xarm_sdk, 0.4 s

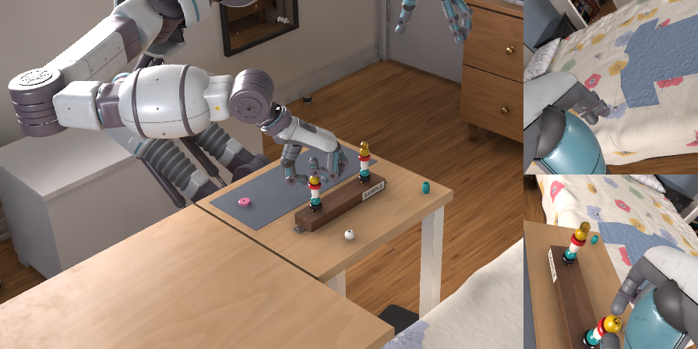R 659 -488 92, 0 0 -100, 87 49 0, 14, tips 24 33 133, 26 80 135, 9 55 84. L 744 -51 268, 0 0 -100, -100 0 0, 119, tips 22 14 152, 30 -130 154, 6 -130 154. Camera 1356 -1842 1058, -44 73 -52, 87 48 -7
right.set_servo_cartesian([659.2, -488.0, 91.7, -180.0, 0.2, 119.6])
right.set_gripper_position(101)
right.move_thumb(24.1, 32.6, 133.4)
right.move_index(25.9, 79.9, 135.4)
right.move_middle(8.9, 54.5, 84.2)
left.set_servo_cartesian([744.4, -51.5, 268.3, 180.0, 0.0, -90.0])
left.set_gripper_position(850)
left.move_thumb(21.5, 13.5, 151.9)
left.move_index(29.9, -129.7, 153.6)
left.move_middle(5.8, -130.2, 154.5)

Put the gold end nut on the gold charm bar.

right.set_servo_cartesian([659.1, -486.8, 133.0, -180.0, 0.2, 119.5])
right.set_gripper_position(97)
right.move_thumb(24.1, 34.2, 133.3)
right.move_index(25.3, 81.7, 135.4)
right.move_middle(8.9, 54.3, 92.1)
left.set_servo_cartesian([744.4, -51.4, 268.3, 180.0, 0.0, -90.0])
